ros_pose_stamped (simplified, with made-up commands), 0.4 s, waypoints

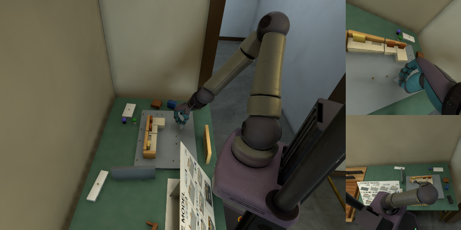R 403 -180 105, -8 1 -100, 98 -16 -8, 7, tips 15 37 123, 23 58 125, 5 59 124, -10 42 56, -22 42 51. Base. Camera 112 560 889, 31 -67 -68, -89 -45 4
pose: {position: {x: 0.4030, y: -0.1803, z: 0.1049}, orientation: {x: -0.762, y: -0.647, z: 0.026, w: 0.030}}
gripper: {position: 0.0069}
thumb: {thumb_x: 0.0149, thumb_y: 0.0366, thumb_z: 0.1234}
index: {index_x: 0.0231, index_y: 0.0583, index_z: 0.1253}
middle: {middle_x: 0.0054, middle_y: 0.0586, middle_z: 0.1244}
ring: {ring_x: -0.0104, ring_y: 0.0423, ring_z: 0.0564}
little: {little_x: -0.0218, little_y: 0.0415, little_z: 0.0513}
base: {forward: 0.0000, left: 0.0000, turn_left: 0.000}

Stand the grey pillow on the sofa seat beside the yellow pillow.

pose: {position: {x: 0.4866, y: -0.0837, z: 0.1158}, orientation: {x: -0.592, y: -0.806, z: 0.012, w: 0.010}}
gripper: {position: 0.0000}
thumb: {thumb_x: 0.0172, thumb_y: 0.0541, thumb_z: 0.1163}
index: {index_x: 0.0217, index_y: 0.0488, index_z: 0.1218}
middle: {middle_x: 0.0056, middle_y: 0.0506, middle_z: 0.1206}
ring: {ring_x: -0.0106, ring_y: 0.0425, ring_z: 0.0560}
little: {little_x: -0.0212, little_y: 0.0406, little_z: 0.0521}
base: {forward: 0.0001, left: -0.0002, turn_left: 0.000}
